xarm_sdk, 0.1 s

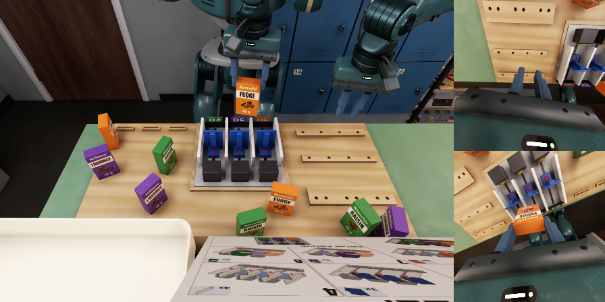R 385 99 1082, -1 -1 -100, -1 -100 1, 55. L 399 330 1044, 0 0 -100, 0 -100 0, 21. Base. Camera 903 164 1447, -63 -15 -76, -21 98 -1
right.set_servo_cartesian([385.2, 99.1, 1082.2, 179.6, 0.6, -0.7])
right.set_gripper_position(424)
left.set_servo_cartesian([398.6, 329.9, 1043.7, -179.9, 0.3, 0.1])
left.set_gripper_position(164)
base.move(0.0, 0.0, 0.0)

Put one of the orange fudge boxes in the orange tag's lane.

right.set_servo_cartesian([378.7, 140.9, 1062.2, 179.9, 0.2, 9.1])
right.set_gripper_position(380)
left.set_servo_cartesian([398.5, 329.8, 1043.7, -179.9, 0.3, 0.1])
base.move(-0.1, 0.0, 0.0)
